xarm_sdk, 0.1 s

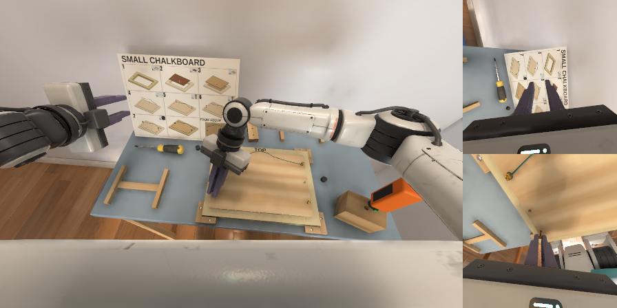R 335 57 62, -41 28 -87, -57 -82 0, 8. L 501 296 251, 85 0 -52, 52 -1 85, 30. Base. Head 0 57. Camera 140 0 569, 55 0 -84, 0 -100 0
right.set_servo_cartesian([334.6, 56.5, 62.0, 179.8, 29.9, -34.8])
right.set_gripper_position(52)
left.set_servo_cartesian([501.3, 296.2, 251.2, 121.5, -0.2, 89.7])
left.set_gripper_position(196)
base.move(0.0, 0.0, 0.0)
head.move(0.1, 56.9)

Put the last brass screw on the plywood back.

right.set_servo_cartesian([334.5, 56.5, 57.0, 179.8, 29.8, -35.0])
right.set_gripper_position(0)
left.set_servo_cartesian([501.3, 296.1, 251.3, 121.5, -0.2, 89.6])
base.move(-0.1, 0.0, 0.0)
